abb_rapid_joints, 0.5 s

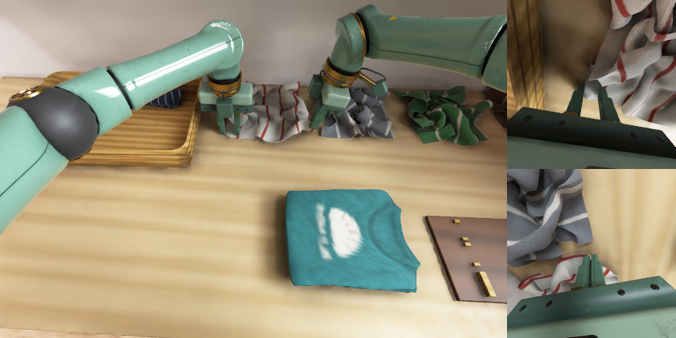R joints 107 18 -112 61 -91 80 -73, 639 -121 818, -1 17 -99, -100 3 1, 2. L joints 88 10 -78 56 108 -109 80, 630 84 794, -1 0 -100, 0 -100 0, 26. Torso joints 215. Base. Head 3 54. Camera 194 4 1238, 58 3 -81, 5 -100 0
T_ROB_R: MoveAbsJ [107.4,18.3,-112.4,61.2,-90.6,79.7,-73.4], vmax, fine, tool0;
T_ROB_R: g_MoveTo 2.5;
T_ROB_L: MoveAbsJ [88.3,9.7,-77.6,55.9,107.5,-109.3,80.0], vmax, fine, tool0;
T_ROB_L: g_MoveTo 26.1;
Set_torso [215.0];
Set_base [0.0,0.0,0.0];
Set_head [2.9,54.4];

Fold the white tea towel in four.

T_ROB_R: MoveAbsJ [107.4,18.3,-112.4,61.1,-90.5,79.8,-73.4], vmax, fine, tool0;
T_ROB_R: g_MoveTo 0.0;
T_ROB_L: MoveAbsJ [88.1,9.7,-77.8,55.6,107.2,-109.1,79.7], vmax, fine, tool0;
T_ROB_L: g_MoveTo 17.9;
Set_base [0.0,-0.2,0.0];
